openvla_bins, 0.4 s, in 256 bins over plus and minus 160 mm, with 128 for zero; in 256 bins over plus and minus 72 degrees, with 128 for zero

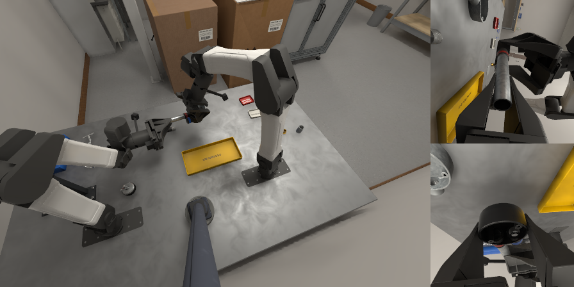R -82 -123 695, -44 66 61, 51 74 -43, 64. L -189 -90 654, 87 -32 38, 16 -54 -83, 19. Camera 630, 0 -51 -86

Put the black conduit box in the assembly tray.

128 128 128 128 128 128 185 128 128 128 131 127 129 109
